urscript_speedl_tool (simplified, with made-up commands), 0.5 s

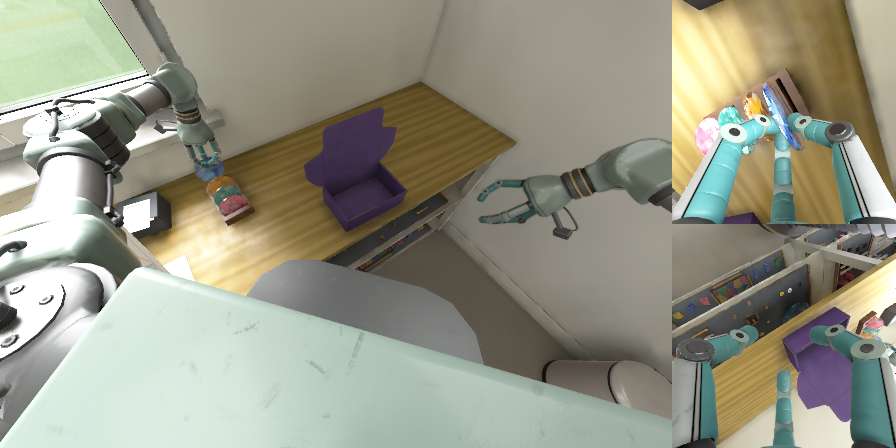R 394 482 321, -56 82 13, -78 -57 25, 62, tips 0 -39 147, 34 20 146, -34 19 146. L -425 531 551, -14 99 -10, -60 0 80, 4, tips 0 13 147, 6 -6 145, -6 -6 145. Base. Head 15 59. Camera 662, 0 86 51, 100 0 0

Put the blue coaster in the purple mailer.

right: speedl(in_tool([0.000, 0.000, 0.000, 0.00, 0.00, 0.00]), a=5)
right: rq_move(143)
right: set_thumb([0.000, 0.000, 0.000])
right: set_index([0.000, 0.000, 0.000])
right: set_middle([0.000, 0.000, 0.000])
left: speedl(in_tool([0.017, -0.001, -0.094, 0.00, 0.00, 0.00]), a=5)
left: rq_move(255)
left: set_thumb([0.000, 0.000, 0.000])
left: set_index([0.000, 0.000, 0.000])
left: set_middle([0.000, 0.000, 0.000])
set_base([0.000, 0.000, 0.000])
set_head([0.00, 0.00])
